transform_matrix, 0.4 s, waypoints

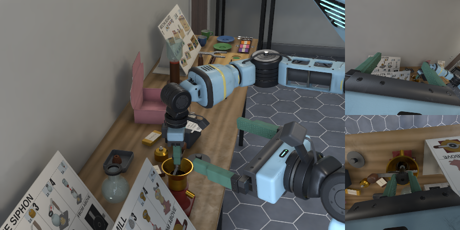R 577 -147 996, -1 0 -100, -15 99 0, 31. L 379 362 1401, 89 -46 -7, -44 -88 16, 110. Base. Camera 315 949 1792, 21 -84 -50, -97 -23 -2
right matrix: -0.989 -0.147 -0.015 0.577 -0.147 0.989 0.000 -0.147 0.014 0.003 -1.000 0.996; gripper: 0.031
left matrix: 0.132 -0.444 0.886 0.379 0.108 -0.882 -0.458 0.362 0.985 0.156 -0.069 1.401; gripper: 0.110
base: 0.000 0.000 0.000

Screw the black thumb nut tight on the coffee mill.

right matrix: -0.737 0.676 -0.006 0.578 0.676 0.737 -0.009 -0.147 -0.001 -0.011 -1.000 0.997; gripper: 0.000
left matrix: 0.133 -0.441 0.888 0.380 0.108 -0.884 -0.455 0.362 0.985 0.156 -0.070 1.400
